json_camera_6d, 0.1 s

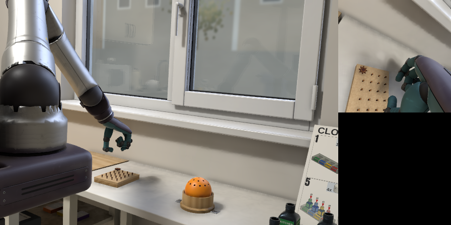R -182 141 1278, -5 99 12, 79 -3 61, 17, tips 17 24 106, 17 70 108, 6 43 74, -10 40 66, -21 39 60. Base. Camera 410, 5 -99 -12
{"arm": {"position": [-0.182, 0.141, 1.278], "rotation": [-0.605, -0.122, 0.787, 0.795, -0.034, 0.606], "gripper": 0.017, "thumb": [0.017, 0.024, 0.106], "index": [0.017, 0.070, 0.108], "middle": [0.006, 0.043, 0.074], "ring": [-0.010, 0.040, 0.066], "little": [-0.021, 0.039, 0.060]}, "base": [0.000, 0.000, 0.000]}

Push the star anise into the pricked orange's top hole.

{"arm": {"position": [-0.184, 0.157, 1.317], "rotation": [-0.605, -0.122, 0.787, 0.795, -0.034, 0.605], "gripper": 0.018, "thumb": [0.017, 0.024, 0.106], "index": [0.017, 0.070, 0.108], "middle": [0.006, 0.043, 0.074], "ring": [-0.009, 0.040, 0.066], "little": [-0.021, 0.039, 0.060]}, "base": [0.000, 0.000, 0.000]}
